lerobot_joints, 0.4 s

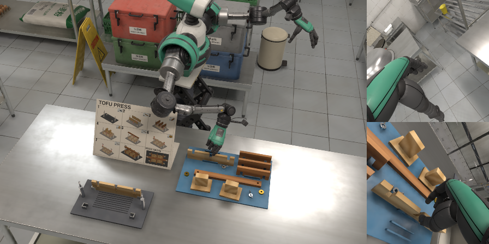R joints 23 79 -47 121 43 -106 118, 301 -428 895, -26 -4 -97, 13 -99 0, 15, tips 15 25 124, 15 68 125, 6 43 74, -10 40 66, -21 39 59. L joints 91 21 -49 81 50 -105 42, 574 90 1275, 0 0 -100, -100 0 0, 96, tips 15 12 123, 21 -106 124, 4 -106 125, -13 -107 122, -28 -104 102. Torso joints 332. Base. Camera 612 -1699 2330, -25 68 -69, 93 36 1
{"right_j1.pos": 23.3, "right_j2.pos": 79.0, "right_j3.pos": -47.1, "right_j4.pos": 121.5, "right_j5.pos": 42.9, "right_j6.pos": -105.9, "right_j7.pos": 118.4, "right_grip.pos": 16, "right_thumb_x.pos": 14.8, "right_thumb_y.pos": 25.2, "right_thumb_z.pos": 124.5, "right_index_x.pos": 14.9, "right_index_y.pos": 68.2, "right_index_z.pos": 125.4, "right_middle_x.pos": 6.0, "right_middle_y.pos": 43.2, "right_middle_z.pos": 74.5, "right_ring_x.pos": -9.7, "right_ring_y.pos": 40.2, "right_ring_z.pos": 65.6, "right_little_x.pos": -21.5, "right_little_y.pos": 39.4, "right_little_z.pos": 59.2, "left_j1.pos": 91.0, "left_j2.pos": 20.8, "left_j3.pos": -49.1, "left_j4.pos": 81.4, "left_j5.pos": 49.5, "left_j6.pos": -104.8, "left_j7.pos": 41.9, "left_grip.pos": 100, "left_thumb_x.pos": 15.1, "left_thumb_y.pos": 12.0, "left_thumb_z.pos": 123.1, "left_index_x.pos": 21.1, "left_index_y.pos": -105.7, "left_index_z.pos": 124.2, "left_middle_x.pos": 4.0, "left_middle_y.pos": -106.2, "left_middle_z.pos": 125.3, "left_ring_x.pos": -12.5, "left_ring_y.pos": -106.9, "left_ring_z.pos": 121.6, "left_little_x.pos": -28.1, "left_little_y.pos": -104.4, "left_little_z.pos": 102.2, "t1.pos": 331.5, "forward.pos": 0.0, "left.pos": 0.0, "turn_left.pos": 0.0}

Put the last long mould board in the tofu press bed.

{"right_j1.pos": 22.2, "right_j2.pos": 78.3, "right_j3.pos": -48.0, "right_j4.pos": 120.6, "right_j5.pos": 41.5, "right_j6.pos": -104.5, "right_j7.pos": 119.1, "right_grip.pos": 16, "right_thumb_x.pos": 14.9, "right_thumb_y.pos": 25.0, "right_thumb_z.pos": 124.5, "right_index_x.pos": 14.5, "right_index_y.pos": 68.4, "right_index_z.pos": 125.4, "right_middle_x.pos": 5.7, "right_middle_y.pos": 43.4, "right_middle_z.pos": 73.9, "right_ring_x.pos": -9.7, "right_ring_y.pos": 40.2, "right_ring_z.pos": 65.2, "right_little_x.pos": -21.2, "right_little_y.pos": 39.3, "right_little_z.pos": 58.6, "left_j1.pos": 91.0, "left_j2.pos": 20.7, "left_j3.pos": -49.1, "left_j4.pos": 81.4, "left_j5.pos": 49.5, "left_j6.pos": -104.8, "left_j7.pos": 42.0, "left_grip.pos": 100, "left_thumb_x.pos": 15.1, "left_thumb_y.pos": 12.0, "left_thumb_z.pos": 123.1, "left_index_x.pos": 21.1, "left_index_y.pos": -105.7, "left_index_z.pos": 124.2, "left_middle_x.pos": 4.0, "left_middle_y.pos": -106.2, "left_middle_z.pos": 125.3, "left_ring_x.pos": -12.5, "left_ring_y.pos": -106.9, "left_ring_z.pos": 121.6, "left_little_x.pos": -28.1, "left_little_y.pos": -104.4, "left_little_z.pos": 102.2, "t1.pos": 331.5, "forward.pos": 0.0, "left.pos": 0.1, "turn_left.pos": 0.0}
